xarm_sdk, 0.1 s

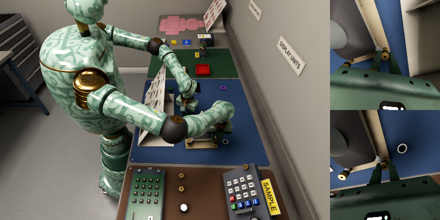R 534 -294 59, 0 0 -100, 97 -25 0, 20. L 439 -103 60, 0 0 -100, -72 69 0, 21. Base. Camera 215 -793 848, 11 69 -71, 98 -20 -5
right.set_servo_cartesian([534.3, -293.6, 59.3, -180.0, 0.1, 75.5])
right.set_gripper_position(156)
left.set_servo_cartesian([438.9, -102.7, 60.0, -179.9, -0.1, -133.9])
left.set_gripper_position(162)
base.move(0.0, 0.0, 0.0)

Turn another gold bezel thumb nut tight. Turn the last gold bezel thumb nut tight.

right.set_servo_cartesian([533.5, -293.2, 59.7, -179.9, 0.0, 49.1])
right.set_gripper_position(140)
left.set_servo_cartesian([438.8, -101.9, 59.7, -180.0, -0.2, -162.2])
left.set_gripper_position(133)
